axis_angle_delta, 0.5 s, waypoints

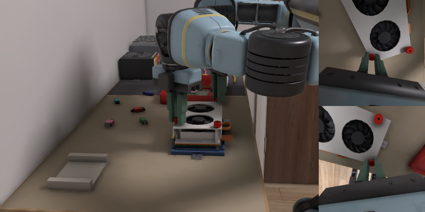R 420 -12 81, 0 0 -100, 42 -91 0, 16. L 534 146 80, 0 0 -100, -74 67 0, 16. Base. Camera 537 1070 409, 4 -95 -31, -100 -3 -4

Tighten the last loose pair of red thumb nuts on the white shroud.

right position: 0.1 -0.1 0.0; rotation: 0.00 0.00 -1.00 63.5; gripper: 0.9
left position: 0.1 0.0 0.0; rotation: 0.00 0.00 -1.00 63.6; gripper: 0.9
base: 0.0 0.0 0.0
